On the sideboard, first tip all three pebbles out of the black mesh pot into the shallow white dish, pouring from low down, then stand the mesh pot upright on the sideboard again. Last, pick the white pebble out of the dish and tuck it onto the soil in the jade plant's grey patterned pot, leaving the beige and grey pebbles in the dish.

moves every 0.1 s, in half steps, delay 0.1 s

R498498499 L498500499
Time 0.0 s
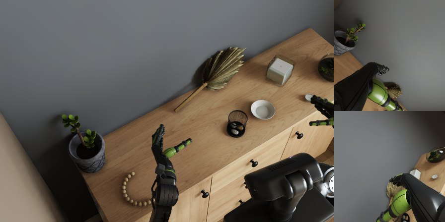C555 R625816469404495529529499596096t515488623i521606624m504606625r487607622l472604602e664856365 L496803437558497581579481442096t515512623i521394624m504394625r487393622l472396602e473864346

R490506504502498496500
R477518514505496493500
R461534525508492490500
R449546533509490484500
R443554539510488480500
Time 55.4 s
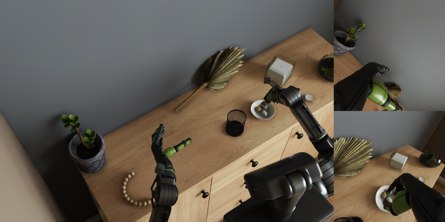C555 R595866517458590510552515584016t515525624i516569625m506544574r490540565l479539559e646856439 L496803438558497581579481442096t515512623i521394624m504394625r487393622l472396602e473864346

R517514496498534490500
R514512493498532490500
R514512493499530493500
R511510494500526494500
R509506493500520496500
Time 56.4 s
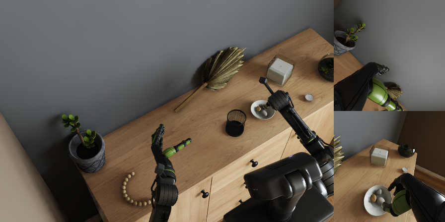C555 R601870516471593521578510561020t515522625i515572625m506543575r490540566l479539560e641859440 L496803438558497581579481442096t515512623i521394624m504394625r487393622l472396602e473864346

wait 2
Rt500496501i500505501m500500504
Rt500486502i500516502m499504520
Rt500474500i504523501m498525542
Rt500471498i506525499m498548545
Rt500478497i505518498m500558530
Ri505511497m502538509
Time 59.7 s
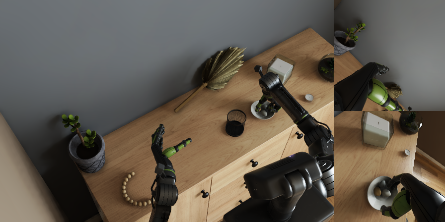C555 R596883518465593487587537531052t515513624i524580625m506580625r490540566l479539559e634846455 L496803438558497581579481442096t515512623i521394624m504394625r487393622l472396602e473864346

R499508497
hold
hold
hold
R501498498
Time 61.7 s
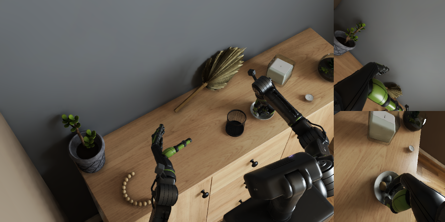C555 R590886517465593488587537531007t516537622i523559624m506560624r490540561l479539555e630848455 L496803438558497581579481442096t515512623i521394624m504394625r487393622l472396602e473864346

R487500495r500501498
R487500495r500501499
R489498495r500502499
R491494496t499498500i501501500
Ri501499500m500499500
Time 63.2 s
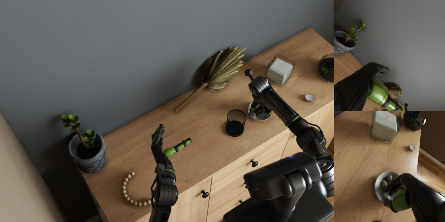C555 R587885516465593488587537531009t515536625i524560626m506558626r490540566l479539559e628848455 L496803438558497581579481442096t515512623i521394624m504394625r487393622l472396602e473864346

R501492498t500507500i500494500m500494500
R503492499t500506500i500494500m500494500
Ri500494499
R501496498t501504498i500498499m500498499
Rt501508497i499497499m500496498r500500499l500500499
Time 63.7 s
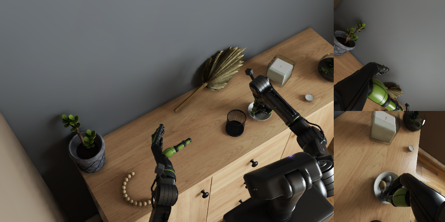C555 R587884516465593488587537531000t515543624i524553625m506552626r490540566l479539559e628847455 L496803438558497581579481442096t515512623i521394624m504394625r487393622l472396602e473864346

Rt501507497r500500497l501500497
Rt500505499m500497499
Rr500500497
R499496497r500501498l500501498
R499494497i500498499
R501492498
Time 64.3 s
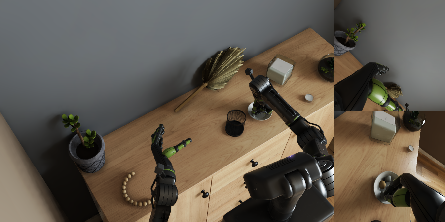C555 R587883516465593488587537531000t515543625i523552625m506552626r490541561l479540555e628847456 L496803438558497581579481442096t515512623i521394624m504394625r487393622l472396602e473864346

R501490498
R501490498
R501490498
R501486498
R501482498
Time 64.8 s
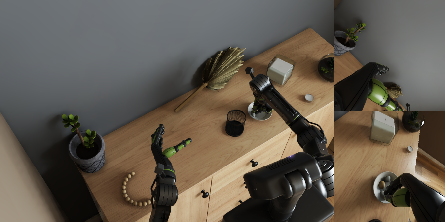C555 R587881516465593488587537531000t515543625i524552625m506552626r490541561l479540555e628847456 L496803438558497581579481442096t515512623i521394624m504394625r487393622l472396602e473864346

R499476497e506482511
R499472497e515472515
R501470498e517468516
R501470498e515468515
R501480498e509480510
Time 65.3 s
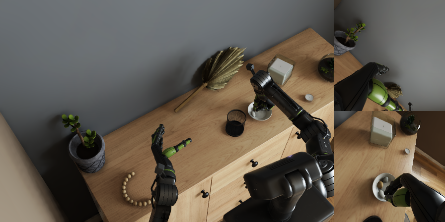C555 R587874516465593488588537531000t515543625i524552625m506552626r490541561l479540555e632840459 L496803438558497581579481442096t515512623i521394624m504394625r487393622l472396602e473864346

hold
hold
hold
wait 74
R495500496500504494500t500503499i500499500m500498499e495490507
R493502497504508486500t500495500i500506501m500506500r500500501l500499501e492480514
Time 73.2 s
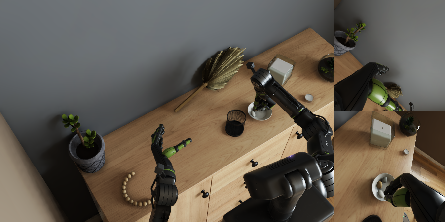C555 R587874516465593488588537531000t515543625i524552625m506552626r490541561l479540555e632838460 L496803438558497581579481442096t515512623i521394624m504394625r487393622l472396602e473864346

R490504498505512483500t500482500i501514501m500515500r500499503l500499503e488472519
R488506497505514478500t501480500i500520500m501525501r500498503l500498503e483466519
R488508497506514476500t500479500i500517500m500519500r500499503e476462522
R488508497507514477500i499511499l500500502e472462521
R490506498506512481500e472470516
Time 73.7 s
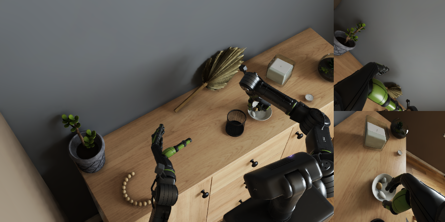C555 R585876516483598495596518521036t515522625i524573626m507575626r491539565l479538558e627829466 L496803438558497581579481442096t515512623i521394624m504394625r487393622l472396602e473864346

R492502499504508486500r499501501e476478512
R496500498501504492500i500501500e484488506
hold
hold
hold
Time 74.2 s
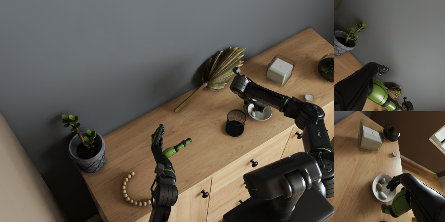C555 R584877516492600499598508516043t515518625i523576625m507576626r490540566l478539560e623826468 L496803438558497581579481442096t515512623i521394624m504394625r487393622l472396602e473864346

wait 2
R501510498e500498500
R501524498e499494502
R501530498
R501530498
R499526497
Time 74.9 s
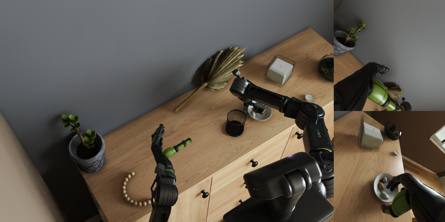C555 R584882517492600499598508516043t515518625i523576625m507576626r490540566l478539560e623826468 L496803438558497581579481442096t515512623i521394624m504394625r487393622l472396602e473864346

R499518497
R499508497
hold
hold
R499496497t500506499i500495500m500493499
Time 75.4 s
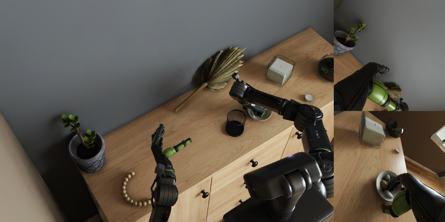C555 R584887516492600499598508516043t515518625i523576625m507576626r490540566l478539560e623828467 L496803438558497581579481442096t515512623i521394624m504394625r487393622l472396602e473864346

R494494498i500489500m500489499
R493492497t500506500m500494500
R493492497i500495500m500495500
R493494497t500503500i500502500m500497500
R494494498t500504500
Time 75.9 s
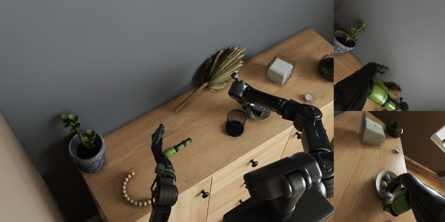C555 R583886516492600499598508516028t515524624i523566625m507568625r490540566l478539560e622828467 L496803438558497581579481442096t515512623i521394624m504394625r487393622l472396602e473864346

R494492498t500502500i500498500m500499500
R494492498t500505499i500495499m500498499r500500499l501500499
R494494498t501508498i500493499m500497499r500500497l501500497
R494496498t501509497i500494498m500496498
Rt500508498i499494499m499495499r500500497
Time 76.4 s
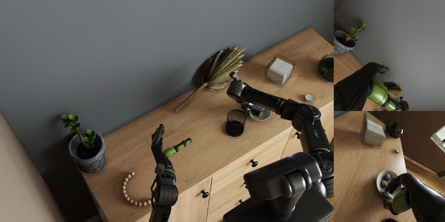C555 R581885516492600499598508516019t515530624i523564625m507564625r490540565l479539559e620827467 L496803438558497581579481442096t515512623i521394624m504394625r487393622l472396602e473864346

Rt500505499r500500497l501501497
Ri500498500
Rt500502500i500498500r500500497
Rt500501500r500501497l500500498
R501496498t500502500i500497500m500498500l500500498
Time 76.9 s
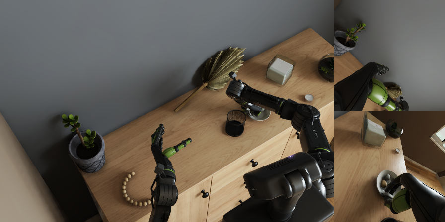C555 R580885516492600499598508516009t516536622i523560624m506561624r490540560l479540554e620827467 L496803438558497581579481442096t515512623i521394624m504394625r487393622l472396602e473864346

R501494498t500503499i500496499m500497499r500501497l500500498
R501492498t500504499l500501498
R501492498t500505499m500497499r500501498
R501490498
R501488498r500501499l500501499
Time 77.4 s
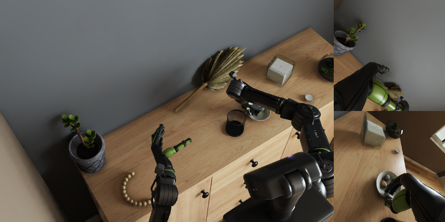C555 R581884516492600498598508516009t516535623i524559624m506560624r490541557l478541552e620827468 L496803438558497581579481442096t515512623i521394624m504394625r487393622l472396602e473864346

R501486498t501506498m500497499r500502499
R501482498i499497499
R501476498e502484505
R502472496i499496499e504480506
R500472496t500505499e502480505
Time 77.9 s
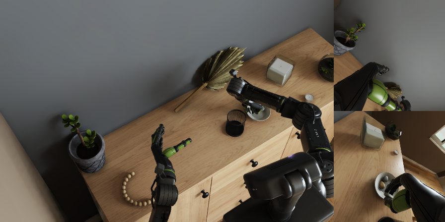C555 R581880516492600499598508516008t516536623i523559624m506560624r490543556l478542551e621825468 L496803438558497581579481442096t515512623i521394624m504394625r487393622l472396602e473864346

R499474497e500482504
Re498488504
R501494498
R501496498
hold
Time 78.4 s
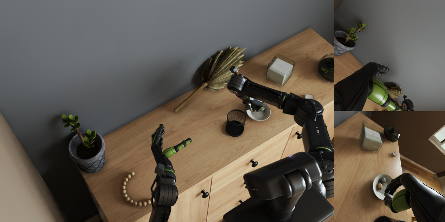C555 R581875516492600499598508516008t516536623i523558625m506559624r490543556l478542551e622821469 L496803438558497581579481442096t515512623i521394624m504394625r487393622l472396602e473864346

R498496499
R491496507500494500500
R482494516502484501500
R473492528502476501500
R466490534503472499500
R462490534503470499500
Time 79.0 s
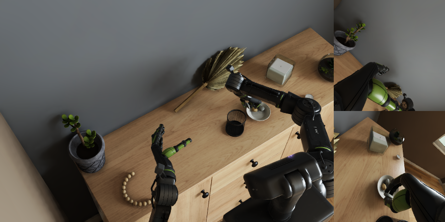C555 R576874521492600498595508529008t516536623i523558625m506559624r490543556l478542551e616820470 L496803438558497581579481442096t515512623i521394624m504394625r487393622l472396602e473864346

R459492531503468499500
R455492520503466499500
R452492510503466499500t501507498
R450494501503468499500
R447494491502468501500
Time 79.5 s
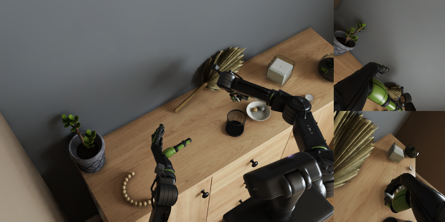C555 R564873528494600497582506557008t516536623i523559625m506559624r490543556l478542551e608818470 L496803438558497581579481442096t515512623i521394624m504394625r487393622l472396602e473864346

R445496481502468501500
R444496474503468499500e483494499
R441498469503468499500
R441498465502468501500
R443500459502466501500
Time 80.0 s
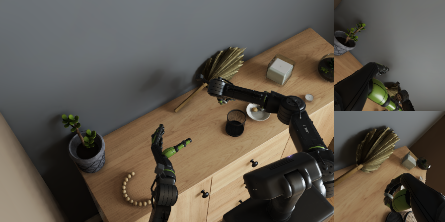C555 R548872522496600497560505580008t516536623i523559625m506560624r490543556l478542551e604818470 L496803438558497581579481442096t515512623i521394624m504394625r487393622l472396602e473864346

R448502454503466499500
R451502451503468499500
R452504448502468501500
R454506444500468500500e490502498
R457506441500468500500e490502498
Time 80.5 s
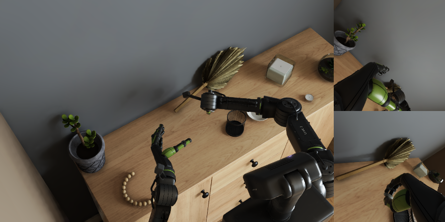C555 R533874509497600498532503595008t516536623i523559625m506560624r490543556l478542551e601819469 L496803438558497581579481442096t515512623i521394624m504394625r487393622l472396602e473864346

R462506436502468501500e490504498
R464510431502468501500
R465512427503468499500
R469512424501466498500
R470514422500466500500
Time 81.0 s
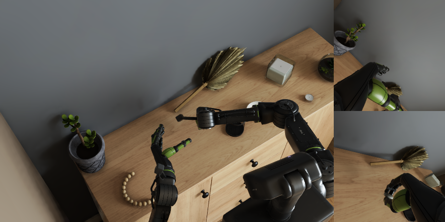C555 R522877491499600499502501600008t516536623i523559625m506560624r490543556l478542551e599822468 L496803438558497581579481442096t515512623i521394624m504394625r487393622l472396602e473864346

R471514425500468500500
R472516428500470500500e481506494
R475520435500472500500
R482528456502482501500
R491536475500490500500
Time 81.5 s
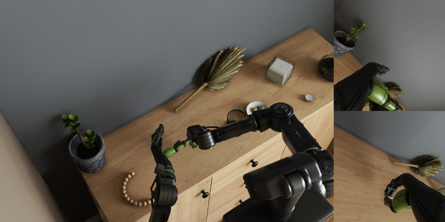C555 R514882472500600500473500596008t516536623i523559625m506560624r490543556l478542551e595825466 L496803437558497581579481442096t515512623i521394624m504394625r487393622l472396602e473864346

R498530490500496500500
R503520499
R503510499
hold
hold
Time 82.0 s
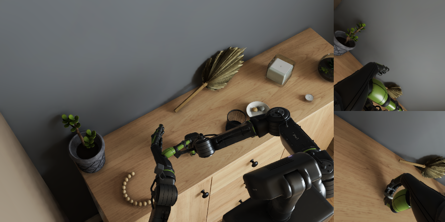C555 R513889470500600500471500596008t516536623i523559625m506560624r490543556l478542551e594828465 L496803438558497581579481442096t515512623i521394624m504394625r487393622l472396602e473864346

hold
hold
hold
R504498502
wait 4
R503502499
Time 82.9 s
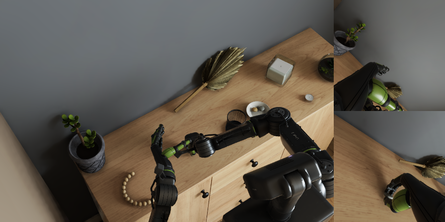C555 R513889470500600500471500596008t516536623i523559625m506560624r490543556l478542551e595828465 L496803438558497581579481442096t515512623i521394624m504394625r487393622l472396602e473864346

R503504499
R503506499
R503498499
R503496499t500507498m501498500
hold
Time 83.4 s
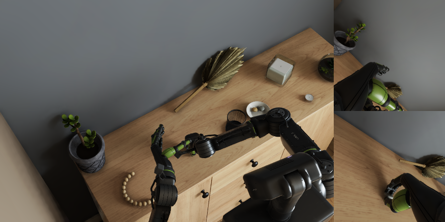C555 R514889470500600500471500596008t516536623i523558625m506559624r490543556l478542551e595828465 L496803437558497581579481442096t515512623i521394624m504394625r487393622l472396602e473864346

hold
hold
hold
R500498500t500505498i500497499
R499498502t500501500i500499500m500499500
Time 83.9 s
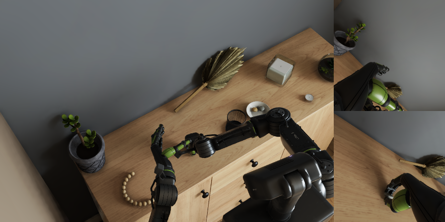C555 R513889470500600500471500596008t516536623i523558625m507560625r490543556l478542551e595828465 L496803438558497581579481442096t515512623i521394624m504394625r487393622l472396602e473864346

R500496506t500499500i500501500m500501500
R499496508t500497500i500504500m500504500
R499496508t500495500i500506500m500506500
R499494508t500480501i500519501m500518500r500499502l500499501
R499494508t500479501i500519501m500518500r500498506l501498505
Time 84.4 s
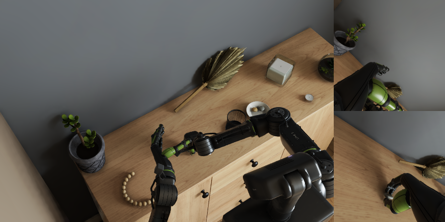C555 R513889473500600500471500596022t515529624i524566625m507567625r490543556l478542551e595828465 L496803438558497581579481442096t515512623i521394624m504394625r487393622l472396602e473864346

R499496508i500515500r500498504l500498504
R499498508m499506500r500498507l501498506
R499498508
R499496508r500499505l501500504
R500496506l500500502
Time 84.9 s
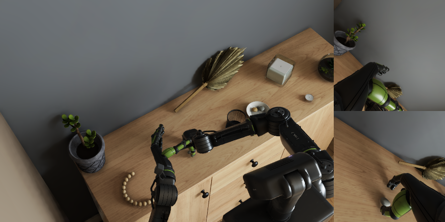C555 R512889475500600500471500596054t515512624i524581625m506581625r490540565l479539558e594828465 L496803438558497581579481442096t515512623i521394624m504394625r487393622l472396602e473864346

R500496506
R500496504
R501490503
R502484501
R503474499
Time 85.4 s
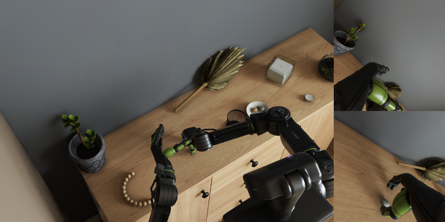C555 R512887476500600500471500596054t515512624i524581625m506581625r490540566l479539559e594827466 L496803438558497581579481442096t515512623i521394624m504394625r487393622l472396602e473864346

R503466497
R502460496
R503460497
R503474497e498480506
Re497488503
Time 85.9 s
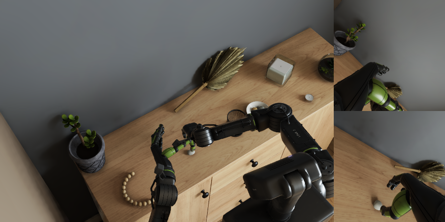C555 R512878476500600500471500596054t515512624i524581625m506581625r490540566l479539559e595823467 L496803438558497581579481442096t515512623i521394624m504394625r487393622l472396602e473864346

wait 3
R501498498
Lr500502500
Li501500500m501500500r500520501l501508504
Li502500500r501552487l503537506
Lm502500500r502563458l507561486
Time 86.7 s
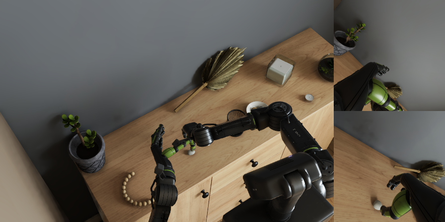C555 R512878476500600500471500596054t515512624i524581625m506581625r490540566l479539559e595822467 L496803438558497581579481442096t515512623i522395624m504394625r487405623l472400605e473864346

Li502500500r502544447l507556457
Lr502516459l505528452
Lr501502485l501504470
Lr500500498l500499493
R503494499 Lt500495501i500507501m500506500r500500497l500500498
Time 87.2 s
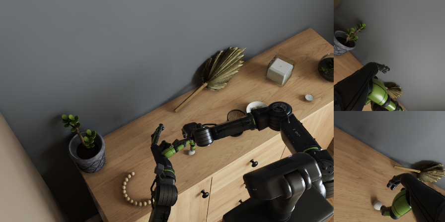C555 R512878476500600500471500596054t515512624i524581625m506581625r490540566l479539559e595822467 L496803438558497581579481442096t515512623i524395624m506394625r490460569l479461561e473864346

R504478500 Lt500488501i500515501m500512500
R507458505501502503500 Lt500488501i500514501m500512500
R521450522502508512500 Lt500487500i500511500m500512500
R540450540502516520500 Lt500488500i500511500m500512500
R554456553503522525500 Lt500487500i500511500m500512500
